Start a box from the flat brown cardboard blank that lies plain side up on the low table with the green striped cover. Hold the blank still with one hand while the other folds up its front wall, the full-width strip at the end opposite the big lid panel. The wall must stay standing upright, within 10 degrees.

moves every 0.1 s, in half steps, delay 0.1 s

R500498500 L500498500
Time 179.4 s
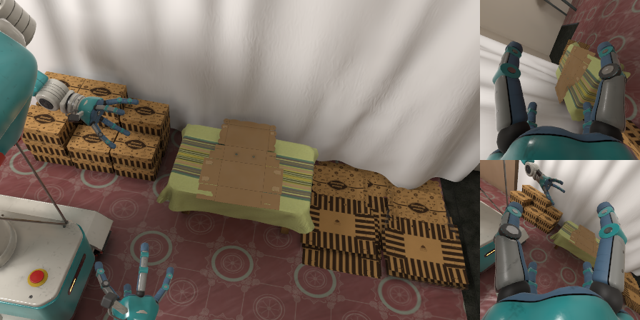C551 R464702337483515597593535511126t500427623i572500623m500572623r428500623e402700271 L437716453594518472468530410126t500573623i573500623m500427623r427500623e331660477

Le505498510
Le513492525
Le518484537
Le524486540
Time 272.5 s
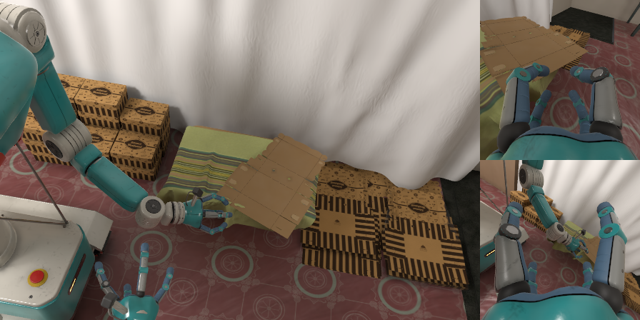C551 R464701337483515597593535511126t500427623i572500623m500572623r428500623e402700271 L510755405592532522539426446046t500529623i530500623m500470623r470500623e405709429

L555544501522508508500m500510500r510500500
L570542503516506506500t500495500i495500500m500507500r505500500
L573532505t500495500i495500500m500505500r505500500
L568518517t500495500i495500500r503500500
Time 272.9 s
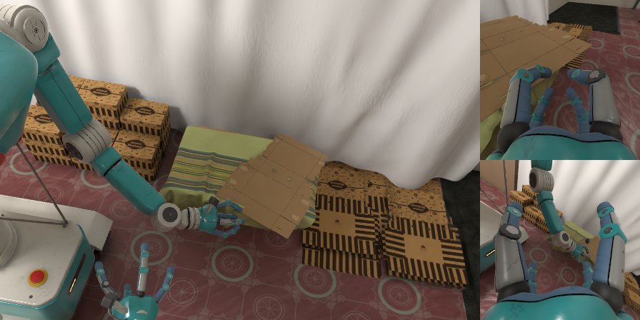C551 R464701337483515597593535511126t500427623i572500623m500572623r428500623e402700271 L522763405592533522539433437033t500524623i525500623m500478623r477500623e419705426

L559508530500500500500t500498499i497500499m500502499r503500499
L545504534t500492496i488500495m500512495r513500495
L532500528t500498499i497500499m500502499r502500499
L515498519t500494498i491500497m500508497r508500497
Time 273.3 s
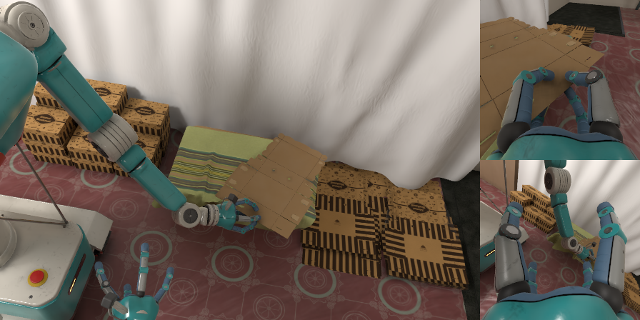C551 R464702337483515597593535511126t500427623i572500623m500572623r428500623e402700271 L534765411592533522539433437021t500518621i518500621m500484621r484500621e438696421

Lt500492497i488500495m500511495r511500495
Lt500503502i503500502m500495502r495500502
Lm500492504
Li510500504m500489505
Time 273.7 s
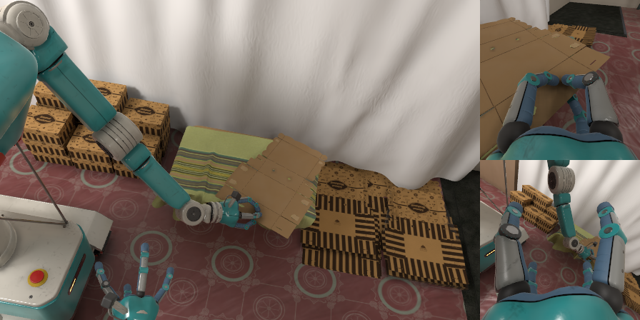C551 R464702337483515597593535511126t500427623i572500623m500572623r428500623e402700271 L535765413592533522539433437014t500515621i513500620m500488620r488500620e441693420

Li505500502m500495502r495500502
hold
hold
hold
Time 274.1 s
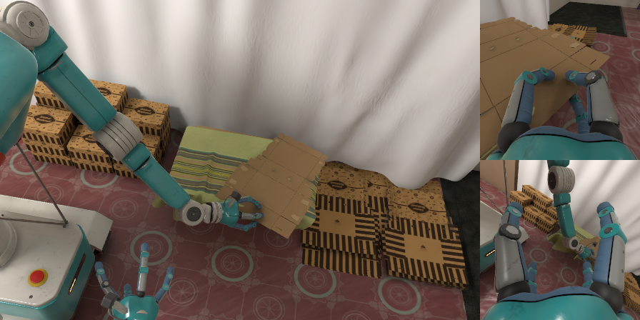C551 R464701337483515597593535511126t500427623i572500623m500572623r428500623e402700271 L535765413592533522539433437027t500520623i520500623m500480623r480500623e441693420

hold
hold
hold
hold
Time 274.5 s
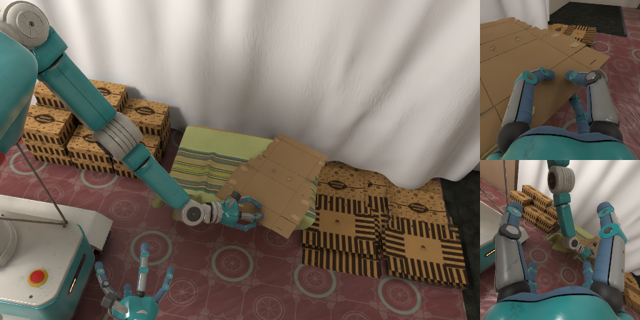C551 R464701337483515597593535511126t500427623i572500623m500572623r428500623e402700271 L535765413592533522539433437027t500520623i520500623m500480623r480500623e441693420

hold
hold
hold
hold
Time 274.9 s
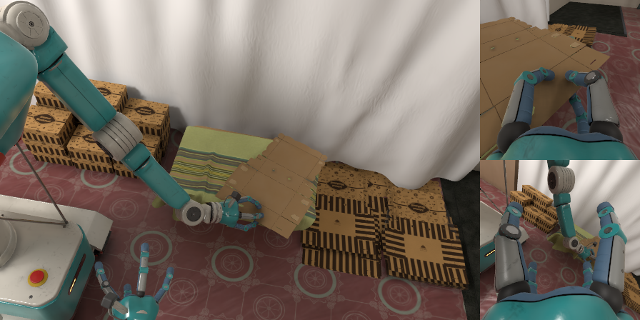C551 R464701337483515597593535511126t500427623i572500623m500572623r428500623e402700271 L535765413592533522539433437027t500520623i520500623m500480623r480500623e441693420

hold
hold
L495494496t500496500i496500500m500503500r503500500
L492494491t500495500i495500500m500505500r505500500
L491494489t500495500i494500500
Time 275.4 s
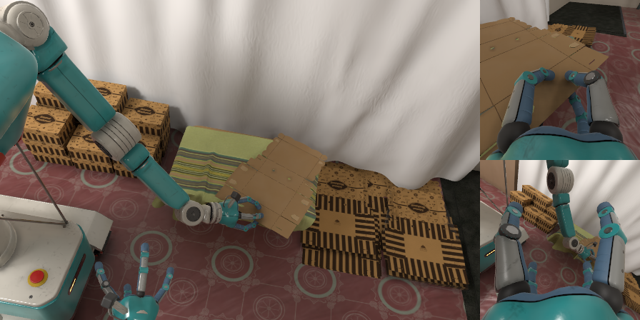C551 R464701337483515597593535511126t500427623i572500623m500572623r428500623e402700271 L534765412592533522539433437024t500518623i519500623m500481623r481500623e440694421

L494494489t500495500i494500500m500505500r505500500
L494496495t500495500i494500500m500505500r505500500
Lt500495500i494500500m500505500r505500500
L497496497t500495500i494500500m500505500r505500500
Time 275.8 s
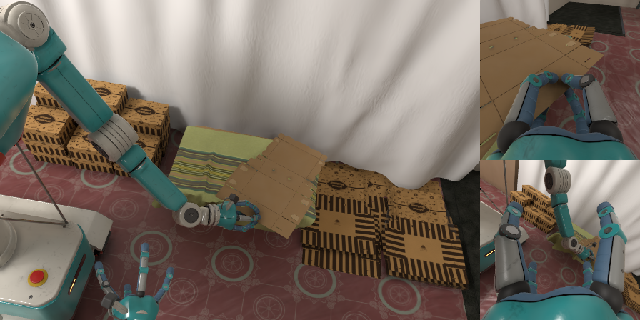C551 R464701337483515597593535511126t500427623i572500623m500572623r428500623e402700271 L533765410592533522539433437012t500512623i512500624m500487623r487500623e438696421

Lt500495500i494500500m500506500r505500500
L499490502500502500500t500495500i494500500m500506500r505500500
L498482506500504500500t500497500i497500499m500506500
L497476516500510500500t500489493i482500489m500516490r516500490
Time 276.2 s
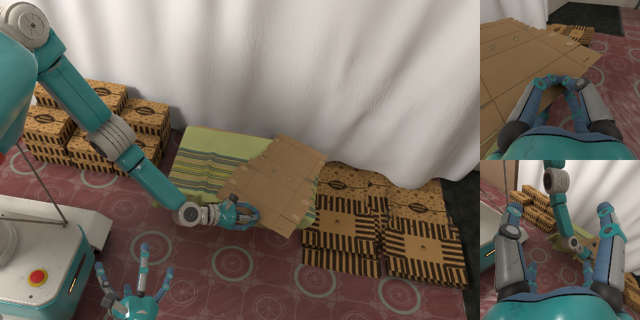C551 R464702337483515597593535511126t500427623i572500623m500572623r428500623e402700271 L533764410592534521539433436004t500508624i508500625m500491625r490500624e436697422

L497472524500516500500t500478483i469500473m500530474r530500475
L496478531500522500500t500470474i460500459m500539459r539500461e462522568
L497484534501524498500m500538462r537500463
L495492530501522498500t500472476i461500461m500537463r536500464
